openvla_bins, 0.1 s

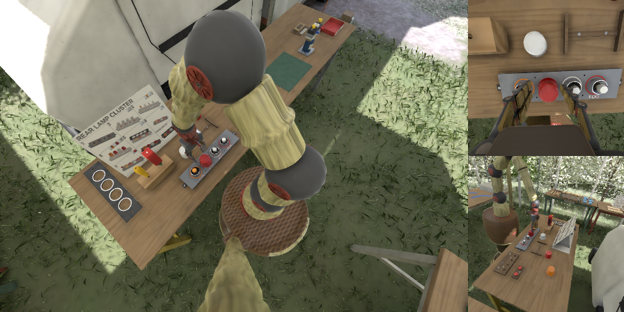R -185 -15 860, 0 39 92, 64 -71 30, 66. Base. Camera 897, 0 -39 -92

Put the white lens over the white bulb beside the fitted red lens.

111 120 131 128 128 128 144 128 128 128
